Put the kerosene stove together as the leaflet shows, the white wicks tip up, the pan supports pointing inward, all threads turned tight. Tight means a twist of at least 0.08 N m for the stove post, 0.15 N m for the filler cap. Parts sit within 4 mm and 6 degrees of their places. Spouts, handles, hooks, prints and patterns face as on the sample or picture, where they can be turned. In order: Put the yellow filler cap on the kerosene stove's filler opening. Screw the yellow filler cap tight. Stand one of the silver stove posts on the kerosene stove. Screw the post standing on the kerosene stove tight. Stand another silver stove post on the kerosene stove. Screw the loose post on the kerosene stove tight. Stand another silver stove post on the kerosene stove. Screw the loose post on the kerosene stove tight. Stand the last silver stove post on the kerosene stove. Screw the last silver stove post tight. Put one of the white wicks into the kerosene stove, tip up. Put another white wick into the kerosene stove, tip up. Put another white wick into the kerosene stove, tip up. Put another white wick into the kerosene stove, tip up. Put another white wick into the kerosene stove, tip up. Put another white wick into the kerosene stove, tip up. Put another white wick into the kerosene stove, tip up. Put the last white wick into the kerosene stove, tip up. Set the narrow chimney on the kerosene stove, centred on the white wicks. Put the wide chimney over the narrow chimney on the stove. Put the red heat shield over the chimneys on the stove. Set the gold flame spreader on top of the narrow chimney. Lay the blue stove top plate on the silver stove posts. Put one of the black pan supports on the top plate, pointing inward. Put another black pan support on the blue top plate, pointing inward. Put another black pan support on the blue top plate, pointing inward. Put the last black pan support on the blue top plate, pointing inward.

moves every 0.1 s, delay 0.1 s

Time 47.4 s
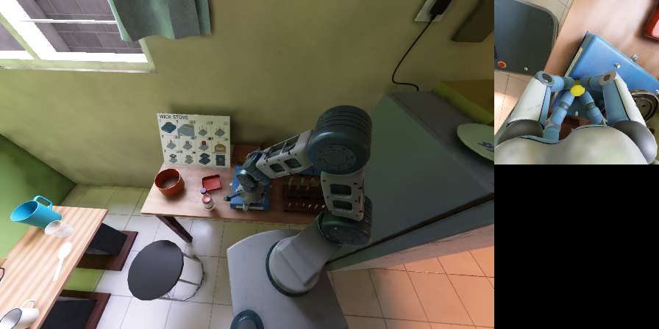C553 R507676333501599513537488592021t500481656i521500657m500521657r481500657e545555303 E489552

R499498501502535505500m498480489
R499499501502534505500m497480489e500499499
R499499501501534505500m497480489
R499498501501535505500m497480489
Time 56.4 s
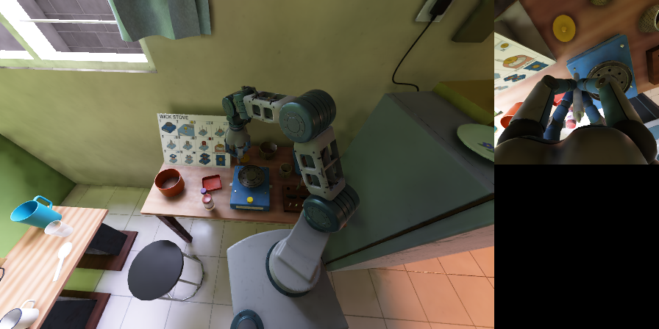C553 R492652380500600500528500404008t500488657i514500657m500515658r486500657e537561329 E489552

R500505500
hold
R500501500
hold
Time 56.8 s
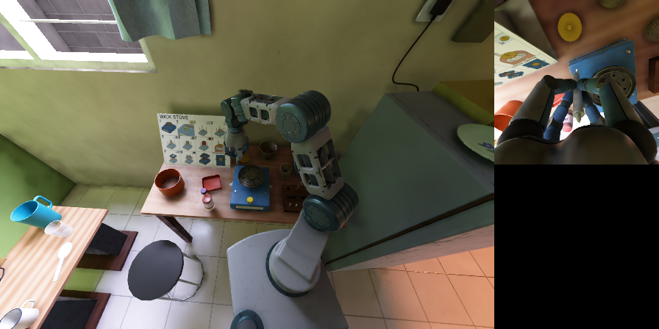C553 R491654380500600500535500406008t500488657i514500657m500515658r486500657e536562330 E489552

R500500500
hold
hold
R501504499500496500500
R502508499500492500500
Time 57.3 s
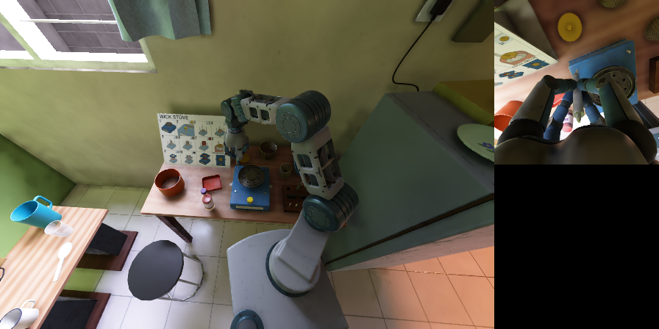C553 R491655380500600501535501406008t500488657i514500657m500515658r486500657e536562330 E489552

R502513499500490500500
R501515500500491500500
R500514500500494500500
R500511500
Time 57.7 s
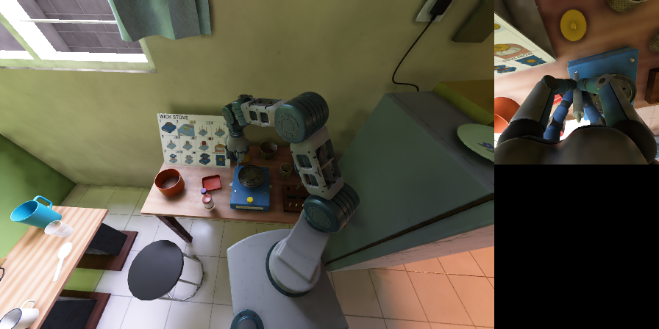C553 R492660380500600500547500412008t500488657i514500657m500515658r486500657e535563331 E489552

R500507500
R500505500
hold
hold
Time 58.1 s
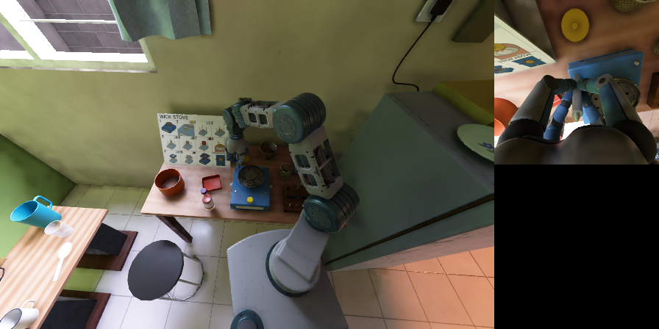C553 R492663380500600501548501412008t500487658i514500657m500515658r486500657e534565332 E489552

R501502498499504500500
R501502499499523500500
R501501499500544500500
R501501499500555500500
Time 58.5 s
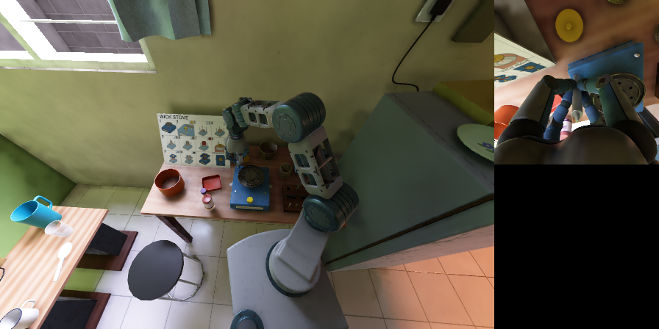C553 R491663381500600500528500404008t500487658i514500657m500515658r486500657e534565332 E489552

R500501499500558500500t500520489r528500480
R500502500500558500500
R500501500500558500500
R500501500500558500500
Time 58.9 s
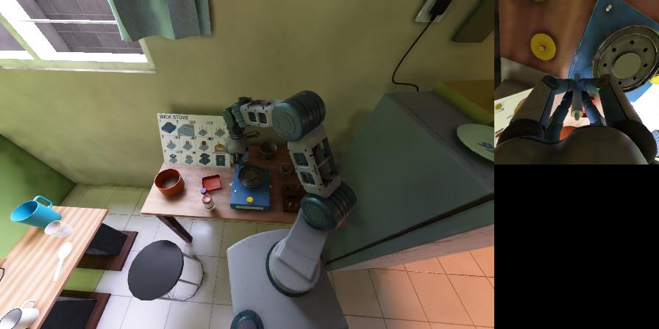C553 R492663381500600501448500415008t500488658i514500657m500515658r486500657e534564333 E489552

R500501500500558500500
R499501500500558500500
R499501500500558500500
R499501500500558500500
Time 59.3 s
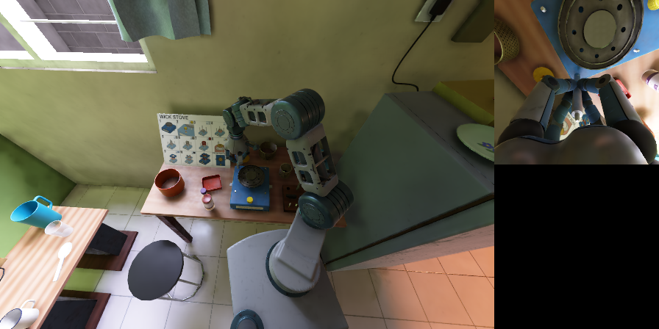C553 R492663381500600500402500481008t500487658i514500657m500515658r487500657e533562333 E489552

R499501500500558501500
R499501501500558501500
R499501501500557500500
R499501501500557500500
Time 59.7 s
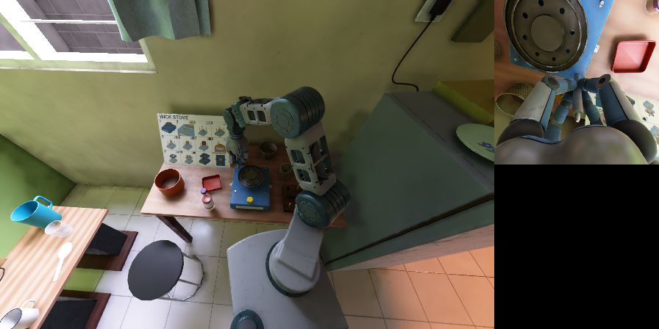C553 R492663380500600500420499560008t500487658i514500657m500515658r487500657e532561333 E489552

R499501501500558500500
R499500501500558501500
R499501502500558500500
R499501502500558500500
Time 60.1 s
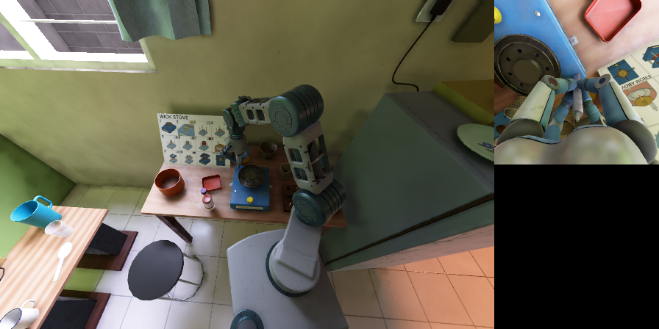C553 R492663380500600500490500599008t500487658i514500657m500515658r486500657e531560333 E489552

R500501502500558500500
R500500502500558501500
R500501502500559501500
R500501501500559500500
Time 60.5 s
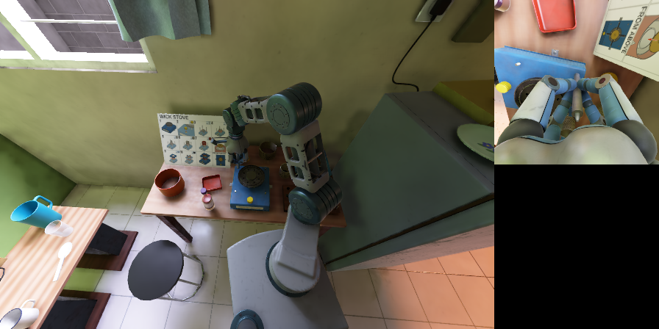C553 R492663380500600500567500574008t500487658i514500657m500515658r486500657e530559333 E489552

R500501501500558500500
R500501501500558500500
R501500501500558500500
R501501501500557500500
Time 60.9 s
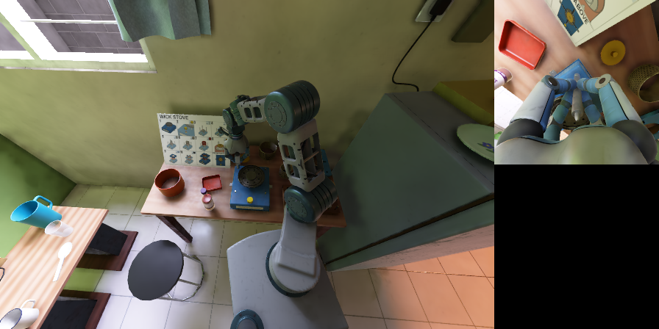C553 R491663380500600500600500500008t500487658i514500657m500515658r486500657e529558333 E489552

R501501501500553500500
R501501500500534500500
R501501500500514500500
hold
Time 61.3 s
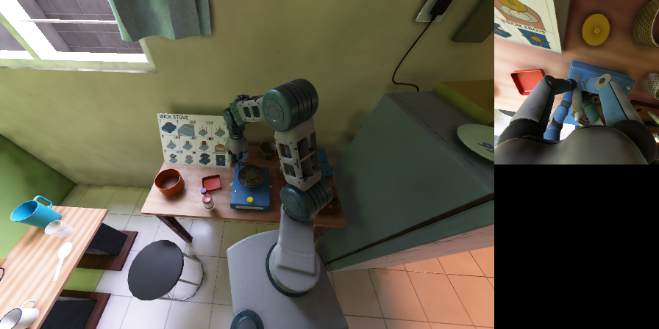C553 R491663380500600500582500442008t500487658i514500657m500515658r486500657e527557333 E489552

hold
R500499500500498500500t500515492i478500486m500476486r522500486
R501498500500492500500t500505498i492500496m500491496r508500496
R501498500500473500500t500499500i501500500m500501500r499500500
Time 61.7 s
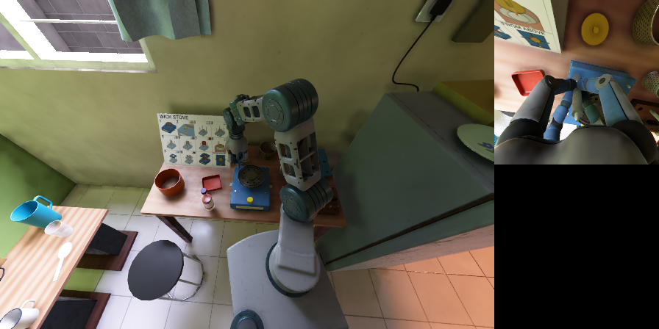C553 R491663380500600500582500443009t500487658i514500657m500515658r486500657e527557333 E489552

R501499500500455500500t500497500i503500500m500503500r497500500
R501499500500445500500t500495499i505500499m500505499r495500499
R501499500500444500500t500490499i510500500m500509499r490500500
R500499500500444500500t500490499i506500500m500506499r491500500
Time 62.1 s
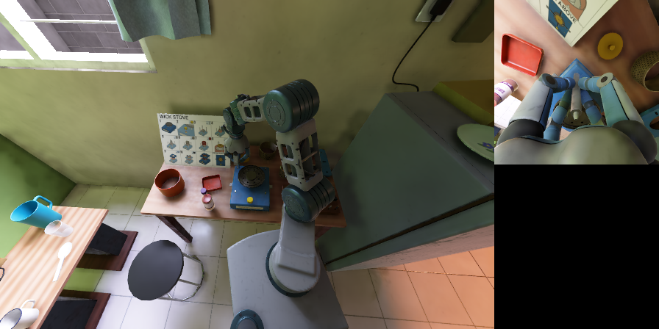C553 R492663380500600500600500504017t500483658i518500657m500519658r482500657e528557333 E489552

R499500500500444500500t500495500r496500501
R500500500500444500500
R500500500500444500500t500502500r502500500
R500500500500444500500m500499500
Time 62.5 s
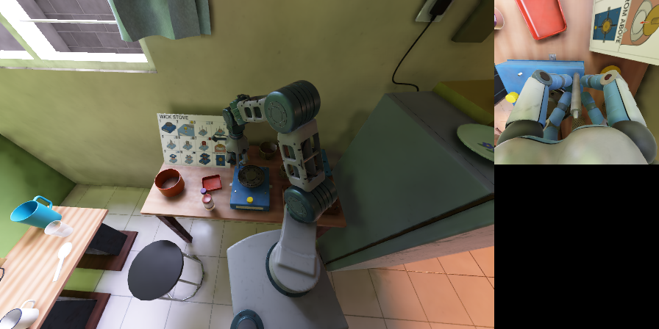C553 R492663380500600500566500575029t500476658i523500657m500524657r476500658e529558333 E489552

R500500500500444500500e505505501
R500500500500444500500
R501500500500444500500
R499500500500444500500
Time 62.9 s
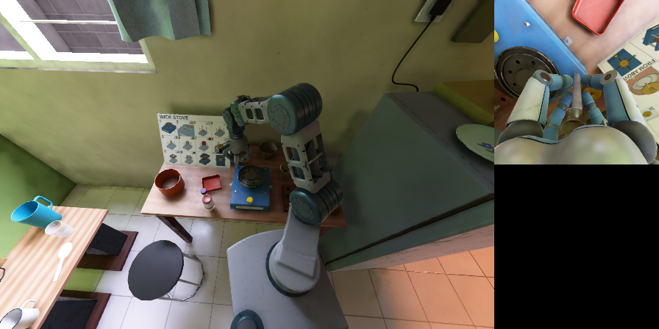C553 R492663381500600500490500600027t500477657i523500657m500523657r477500658e530559333 E489552

R499500500500444500500
R500500500500444500500
R500500500500444500500
R500500500500444500500
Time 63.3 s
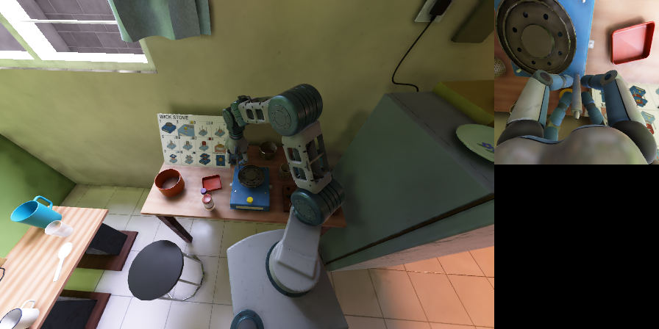C553 R492663380500600500421500561027t500477657i523500657m500523657r477500658e531560333 E489552

R500500500500444500500
R500500500500444499500
R500500500500444499500
R500500500500444500500e504505499
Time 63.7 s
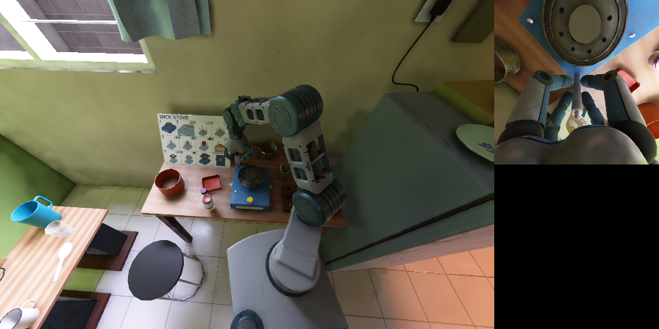C553 R492663381500600500401500483027t500477657i523500657m500523657r477500658e531560333 E489552

R500500500500444500500
R501500500500444500500
R499500500500444500500
R500500500500444500500
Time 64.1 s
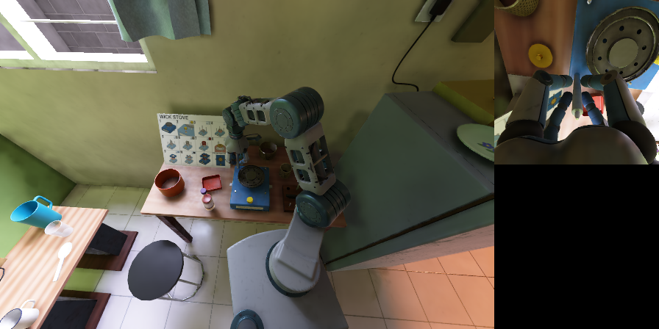C553 R492663381500600500445500417027t500477657i523500657m500523657r477500658e532562333 E489552

R501500500500444500500
R500500500500444500500
R500500500500448500500
R500499500500467500500
